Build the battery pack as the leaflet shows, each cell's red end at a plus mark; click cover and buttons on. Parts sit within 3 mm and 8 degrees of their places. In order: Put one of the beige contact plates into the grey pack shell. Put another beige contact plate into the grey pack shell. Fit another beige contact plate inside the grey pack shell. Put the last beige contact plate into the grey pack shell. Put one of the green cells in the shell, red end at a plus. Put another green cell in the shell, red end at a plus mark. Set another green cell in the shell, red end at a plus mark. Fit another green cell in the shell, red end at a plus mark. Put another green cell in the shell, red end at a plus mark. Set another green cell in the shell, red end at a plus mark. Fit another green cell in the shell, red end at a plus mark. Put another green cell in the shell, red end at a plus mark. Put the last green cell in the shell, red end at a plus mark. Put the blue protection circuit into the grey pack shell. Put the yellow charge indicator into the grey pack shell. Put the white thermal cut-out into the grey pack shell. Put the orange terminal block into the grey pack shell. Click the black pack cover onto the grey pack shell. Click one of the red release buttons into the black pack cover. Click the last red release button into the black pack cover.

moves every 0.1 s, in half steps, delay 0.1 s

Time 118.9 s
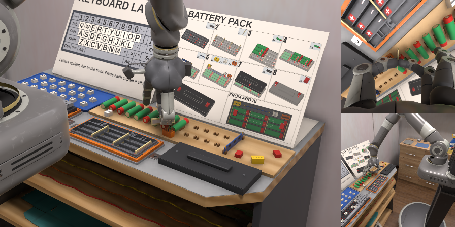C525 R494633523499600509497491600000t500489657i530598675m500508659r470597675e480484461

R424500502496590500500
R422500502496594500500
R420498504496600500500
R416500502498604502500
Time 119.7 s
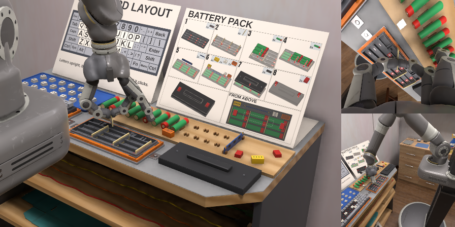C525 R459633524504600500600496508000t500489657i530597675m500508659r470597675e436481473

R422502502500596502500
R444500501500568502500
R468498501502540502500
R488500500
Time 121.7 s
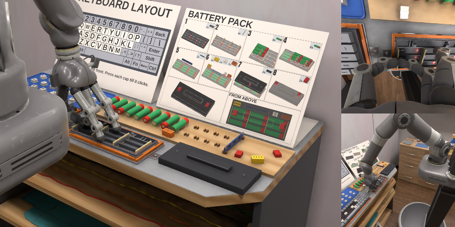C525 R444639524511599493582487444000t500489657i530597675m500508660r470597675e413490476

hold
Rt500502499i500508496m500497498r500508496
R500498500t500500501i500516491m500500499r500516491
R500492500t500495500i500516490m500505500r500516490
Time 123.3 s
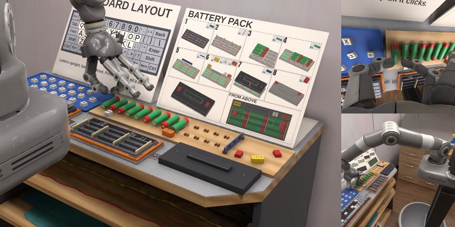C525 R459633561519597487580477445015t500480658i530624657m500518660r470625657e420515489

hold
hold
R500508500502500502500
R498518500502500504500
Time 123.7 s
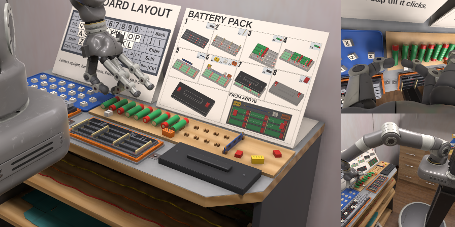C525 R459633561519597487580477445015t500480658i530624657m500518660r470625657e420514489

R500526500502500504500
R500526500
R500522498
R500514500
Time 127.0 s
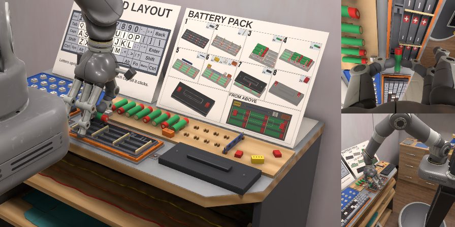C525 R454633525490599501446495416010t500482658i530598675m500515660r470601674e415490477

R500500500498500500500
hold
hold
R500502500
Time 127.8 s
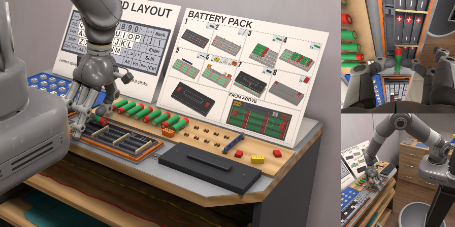C525 R454635524490599500444494417010t500482658i530598675m500515660r470601674e416492478

R504502498
R502504496500500498500
R500508498
R498512500498500496500
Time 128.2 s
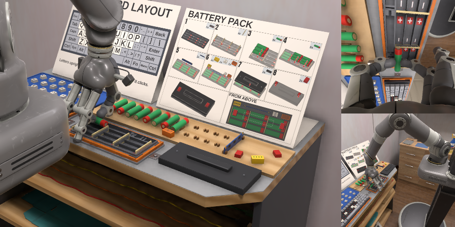C525 R454636524491600500444495417010t500482658i530598675m500515660r470601674e416492479

R498516502496500492500
R498514502494500490500
R498510502496500492500
R500506500498500496500
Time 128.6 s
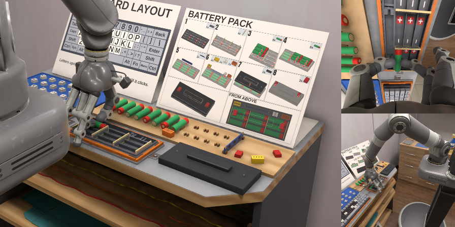C525 R454639524496600497444495417010t500482658i530598675m500515660r470601674e411496480

R500502500498500498500
R500500500
hold
hold
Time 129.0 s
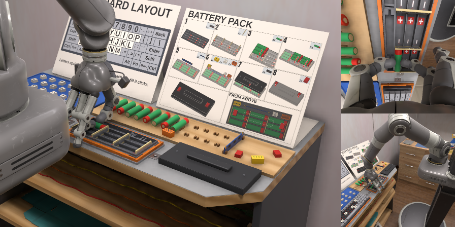C525 R454640524497600496444495417010t500482658i530598675m500515660r470601674e410497480

Rt500502499m500497499
Rt500499500m500501500
Rt500498500m500502500
Rt500497500
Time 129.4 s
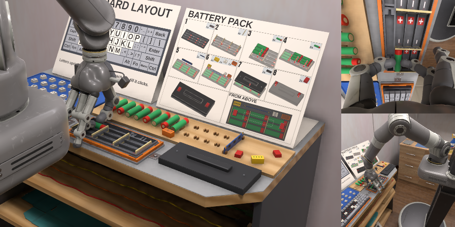C525 R454640524497600496444495417011t500482658i530598675m500516660r470601674e410497480

Rm500502500
hold
R500496500
R500488500
R504480506500490500500i500509495r500508495
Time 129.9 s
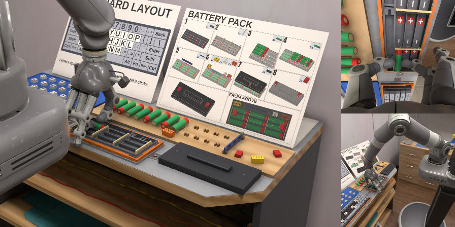C525 R454639524497600496444495417015t500480658i530598675m500518660r470601674e410496479

R506472518498474502500i500517490r500514491
R513474542494446502500t500501500r500519487
R521486566490412502500i500516489r500515489
R526496579488394502500i500512490r500511491
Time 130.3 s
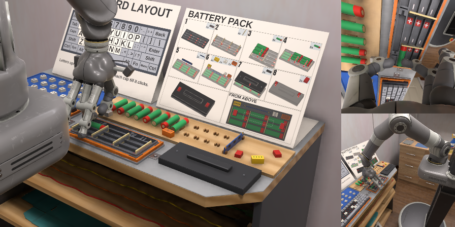C525 R456634531498600492472492404015t500479658i530613667m500518660r470616665e415497481

R528498581488390498500i500509492
R526496581488390496500i500506495r500504497
R524496580490390494500r500502498
R521498566494410494500r500501499
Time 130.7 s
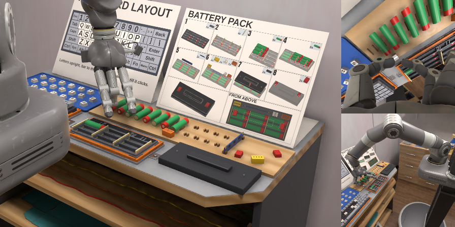C525 R462633548510598484553482417014t500480658i530624657m500518660r470624657e423508487

R513498542496440494500
R506498522500468496500
hold
hold
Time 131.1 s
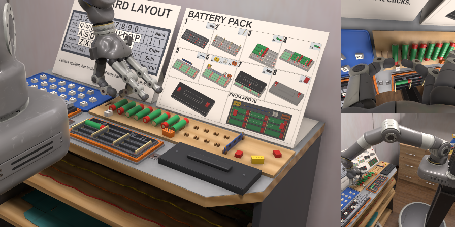C525 R465633557519597487581477446014t500480658i530625657m500518660r470624657e424511488

R500500498
R498510498502502502500
R496522498502502504500
R498528498
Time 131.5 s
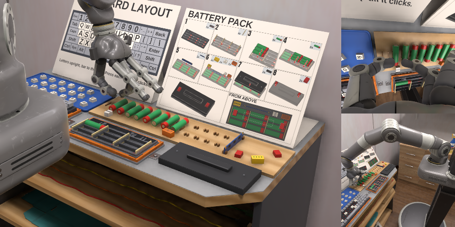C525 R465634557518598488580479444014t500480658i530625657m500518660r470624657e424511489

R500526498502500502500
R500520498
R502512500
hold
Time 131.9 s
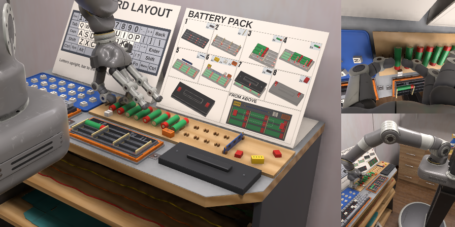C525 R465639556517598489581480444014t500480658i530625657m500518660r470624657e425514490

hold
hold
Rt500505500m500495500
hold
Rt500505500m500495500
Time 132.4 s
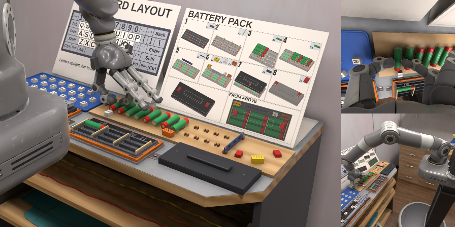C525 R465640557517598489581480444011t500482658i530625657m500516660r470624657e425514490

R500500498t500500499m500499499
Rt500502497i500498502m500495497r500497503
Rt500503497i500493506m500494496r500493506
Ri500491508r500493506
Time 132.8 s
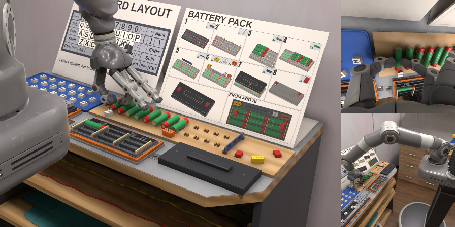C525 R465640556517598489581480444010t500482658i530624658m500515660r470623658e425514490

Rt500504498i500491507r500492506
R500498500i500492506r500492506
R500496500i500494504r500492506
R500490500i500498501r500492505
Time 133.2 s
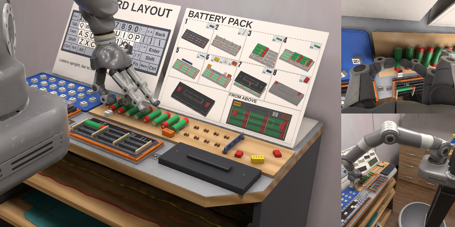C525 R465639556517598489581480444010t500482658i530610669m500515660r470614666e425513489

R500484500r500492505
R498480494500494500500i500503498r500492505
R496476484500482500500r500492505
R487476466502460500500
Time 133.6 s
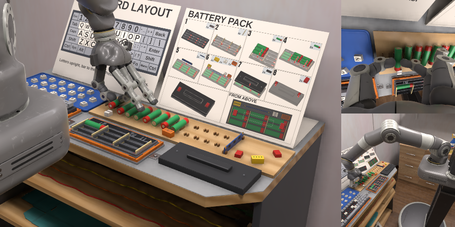C525 R464636556517598490583480447010t500482658i530605672m500515660r470605672e424508488

R479486442504434498500
R474494429504416498500
R474498427504412500500
R476498426504414502500
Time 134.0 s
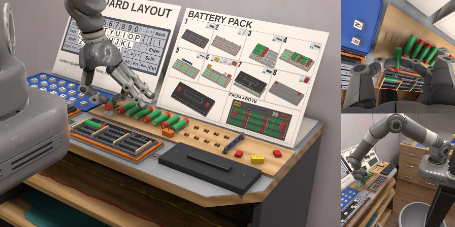C525 R460633543520598503598480496010t500482658i530606671m500515660r470600674e424490479

R476498426504412502500
R476498426504412502500
R476500428502414504500
R481500440502428504500
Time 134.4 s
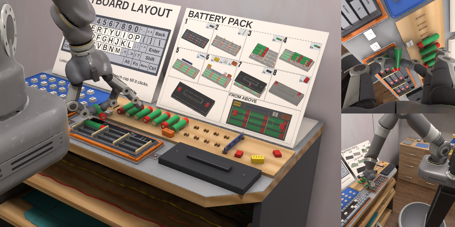C525 R454633528512598517579480558010t500482658i530606671m500515660r470600674e436477470

R487498460500452504500
R494500478500474504500
R498500492500490502500
hold
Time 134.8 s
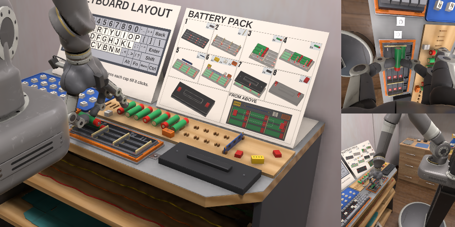C525 R451633520504598521556480580010t500482658i530606671m500515660r470600674e444475467

hold
hold
R502506500494502502500
R502510500490504502500
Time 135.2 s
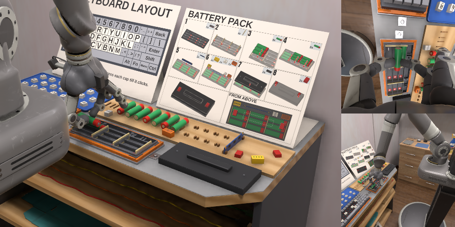C525 R451633520504598521556481580010t500482658i530606671m500515660r470600674e445475467

R502510500
R502508500498500500500
R502506498
R504504498
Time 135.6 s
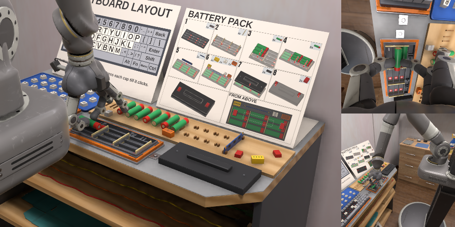C525 R451635520503599517557485580010t500482658i530606671m500515660r470600674e446477469

R504506498500500498500
R500508500498500496500
R498512500496500494500
R498512500494500492500
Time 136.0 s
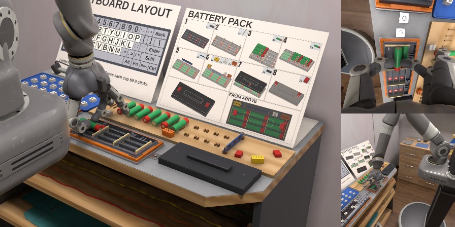C525 R452637520505599515557485581010t500482658i530606671m500515660r470600674e443478471

R498508500494500492500
R498504502496500492500
hold
R500500500
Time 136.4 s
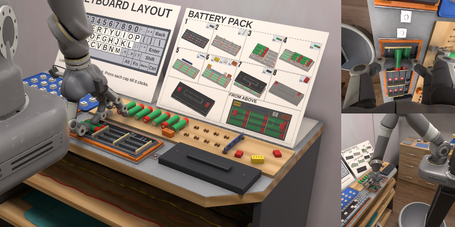C525 R451639520510599512556485581010t500482658i530606671m500515660r470600674e436480472

hold
hold
hold
Rm500495498
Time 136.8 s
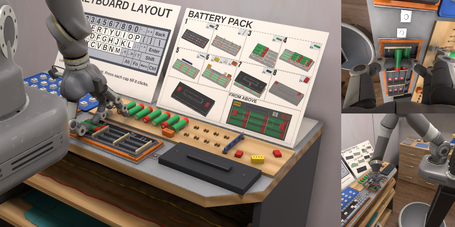C525 R451639520510599512556484581010t500482658i530606671m500515660r470600674e436480472

Rt500502499i500501499m500498499
Rt500499500i500501500m500501500
Rt500498500m500502500
Rt500497500i500502499
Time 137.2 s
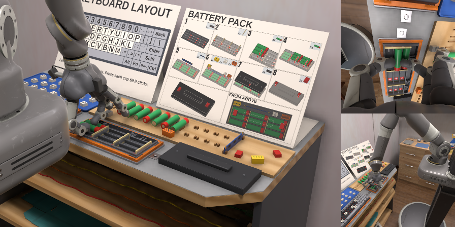C525 R451639520510599512556484581010t500482658i530605672m500515660r470600674e436480472

Rt500498500m500502500
Ri500499501
R500496500i500499500m500502500
R500488500
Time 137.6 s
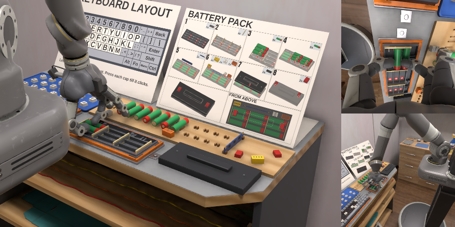C525 R451639520510599512556484581014t500479658i530607671m500517660r470600674e436480472

R504478508500512500500i500506496r500508495
R512472520500528500500i500515489r500515491
R525478543502558500500i500514490r500519487e486508506
R541490567502590498500i500515488r500514490e473534527
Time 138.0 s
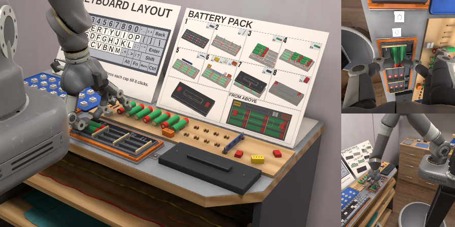C525 R453634523512599510568484571015t500479658i530610669m500518660r470610669e434479471

R548498581502606498500t500501500i500513489r500510492
R548500585502610496500i500511491r500509492
R548498583502608496500
R546498581502606496500i500507494
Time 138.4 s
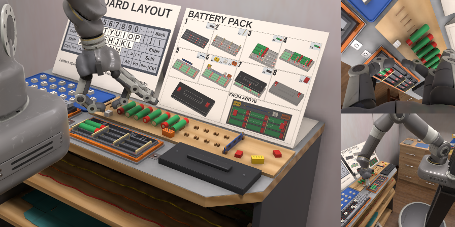C525 R464633540518598498598482499015t500480658i530619662m500518660r470621661e428493481

R537500565500586496500i500505496r500505496
R525500543500556496500i500505496
R514498522502530498500i500502498
R508498508r500501499
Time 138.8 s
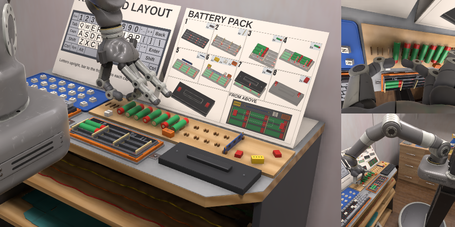C525 R471633552516598488582480446015t500480658i530624657m500518660r470624657e428507487

Ri500501499
hold
Ri500503497
R498508500
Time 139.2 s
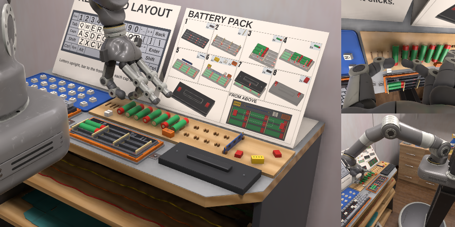C525 R472633552516598489581480445015t500480658i530623659m500518660r470625657e428507487

R496520500
R496526498
R498524500
R500520500
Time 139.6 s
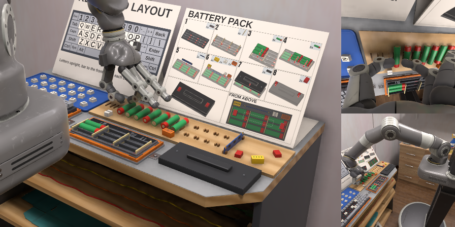C525 R471637552516598489581480445015t500480658i530622659m500518660r470625657e428510489

R500516498
R500508500
hold
Rm500500501
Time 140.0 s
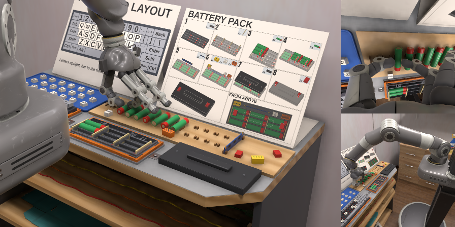C525 R471640552516598489581480445014t500480658i530622659m500518659r470625657e428511489

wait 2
Rt500505500i500502498m500496501
hold
Rm500495500
Rt500500499m500499499
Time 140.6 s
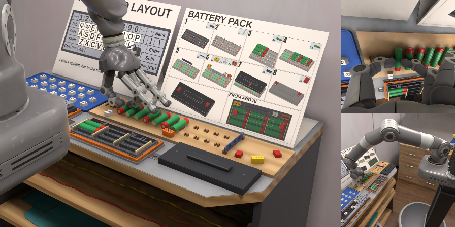C525 R471640552516598489581480445010t500482659i530622660m500516661r470625657e428511489

Rt500502498i500501499m500495497r500496503
Rt500503497i500497503m500494496r500493506
Ri500493505r500493506
Ri500492506r500492506
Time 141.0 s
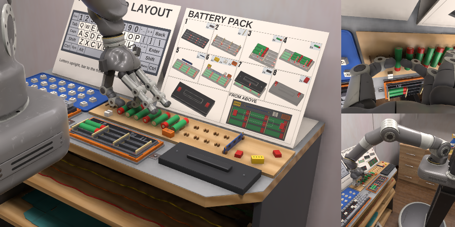C525 R471640552516598489581480445010t500482658i530619662m500515660r470621660e428511489

R500500500i500493505m500494498r500492506
R500496500i500492505r500492506
R500492500i500492505r500492505
R500486500i500492505r500492505
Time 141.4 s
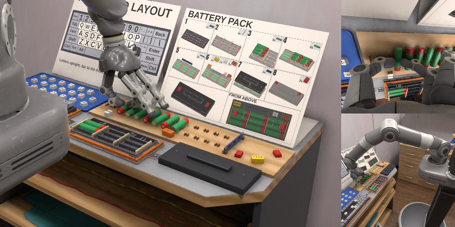C525 R471639552516598489581480445010t500482658i530610669m500515660r470612667e428511489

R498482496500496500500i500492504r500492505
R490476484500482500500i500494503r500492505
R479474466502462500500
R469482445504436498500i500496502m500494497r500496502
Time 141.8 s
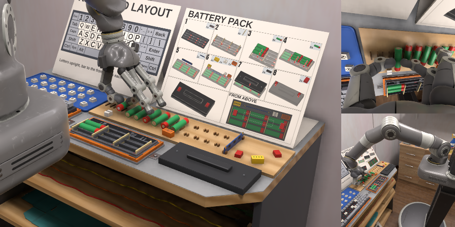C525 R469635550517598491586480453010t500482658i530601673m500515661r470602673e426502485

R458494429504418498500
R452498419504406500500
R450498413506400502500r500499500
R450498409506396504500
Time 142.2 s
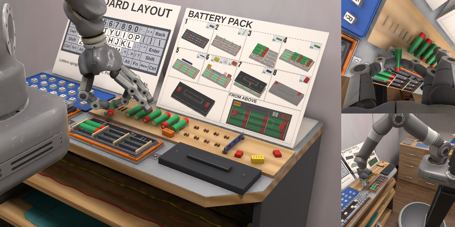C525 R460634535519598507597480515010t500482658i530598675m500515660r470599675e427483475

R448498407504392504500r500498501
R456498423502408504500
R471498449500440504500
R485500474500470504500
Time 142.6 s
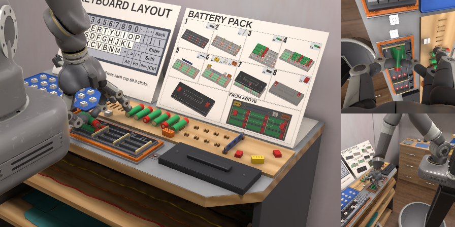C525 R449633517507598520563480575010t500482658i530597675m500515660r470598675e439473466

hold
R502502500498500502500
hold
R502500500
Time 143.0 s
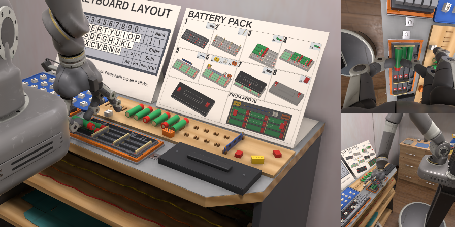C525 R448633515504598521556481580010t500482658i530597675m500515660r470597675e441473466

hold
R500500500
R500504500498500498500
R500508498
